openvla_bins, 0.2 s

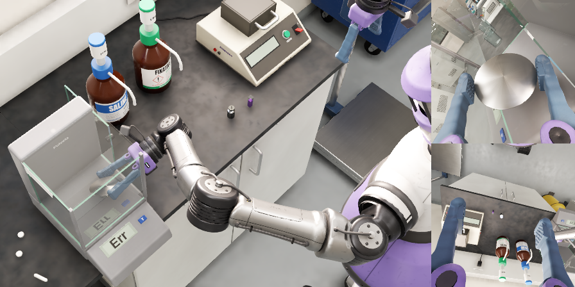R 309 -219 1365, -3 53 85, -70 59 -40, 100. L -267 100 1584, -78 62 -8, -41 -41 82, 87. Camera 1541, 3 -53 -85

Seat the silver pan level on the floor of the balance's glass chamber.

128 128 128 128 128 128 255 125 131 130 147 110 133 198
